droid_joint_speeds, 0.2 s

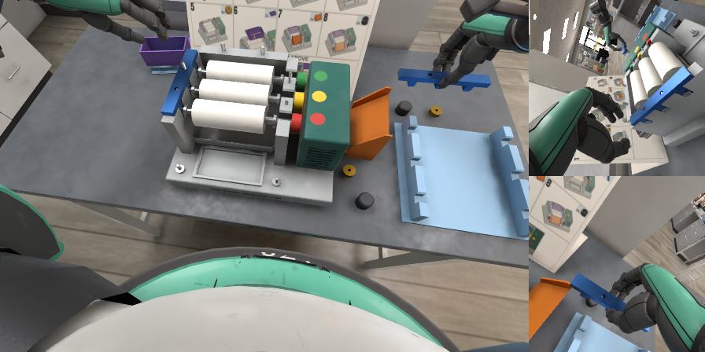R joints 97 74 -95 119 59 -62 54, 507 -268 970, 1 -1 -100, 100 0 1, 17, tips 15 32 124, 23 64 125, 6 64 125, -10 42 56, -22 42 51. L joints 15 49 13 114 97 -80 -68, 464 271 1034, 46 -20 -87, -10 96 -27, 33, tips 15 -23 124, 24 -71 125, 6 -71 125, -10 -40 66, -21 -39 59. Torso joints 267. Base. Head 9 60. Camera 107 10 1298, 41 8 -91, 15 -99 -2

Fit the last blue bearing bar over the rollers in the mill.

[0.11, -0.16, 0.07, 0.13, 0.53, 0.23, -0.93, 0.98, 0.000, 0.000, 0.000, 0.000, 0.000, 0.000, 0.000, 0.000, 0.000, 0.000, 0.000, 0.000, 0.000, 0.000, 0.000, 0.00, 0.00, 0.00, 0.00, 0.00, 0.00, 0.00, 0.65, 0.000, 0.000, 0.000, 0.000, 0.000, 0.000, 0.000, 0.000, 0.000, 0.000, 0.000, 0.000, 0.000, 0.000, 0.000, 0.000, 0.000, 0.000, 0.00, 0.00, 0.00]
